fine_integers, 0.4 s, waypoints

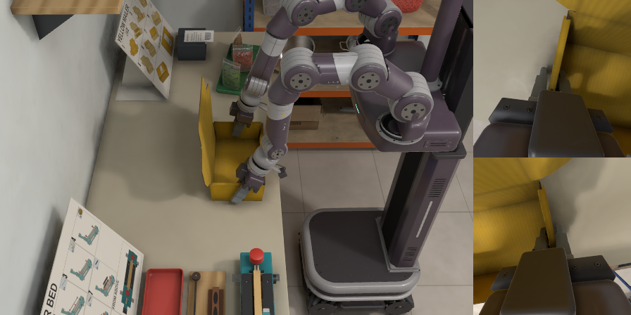R 505 -72 39, 28 -8 -96, -5 -100 7, 18. L 508 201 26, 48 10 -87, 1 -99 -10, 22. Base. Camera 532 1272 1344, -1 -68 -73, -100 2 0
50455,-7237,3860,30291,-559,4423,1756,50850,20132,2566,-29451,170,-7531,2182,0,0,0

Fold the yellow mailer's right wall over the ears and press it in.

50396,-7449,3381,29655,-624,5140,1672,50873,20258,2442,-29409,157,-7588,2237,-7,12,2
